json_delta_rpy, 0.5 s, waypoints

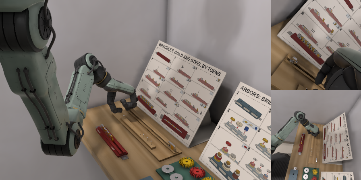R 477 370 54, 4 -15 -99, 100 -6 5, 3, tips 22 40 129, 24 73 130, 8 52 89, -13 49 80. Camera -12 -724 756, 39 80 -45, 89 -45 -2

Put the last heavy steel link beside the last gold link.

{"arm": {"position": {"x": 53.3, "y": 60.6, "z": -7.8}, "rotation": {"roll": 0.2, "pitch": 2.1, "yaw": 0.3}, "thumb": {"thumb_x": -0.4, "thumb_y": -0.3, "thumb_z": 0.0}, "index": {"index_x": -0.5, "index_y": -0.3, "index_z": 0.7}, "middle": {"middle_x": -0.2, "middle_y": 0.6, "middle_z": -0.3}, "ring": {"ring_x": 0.0, "ring_y": 0.0, "ring_z": 0.1}}}
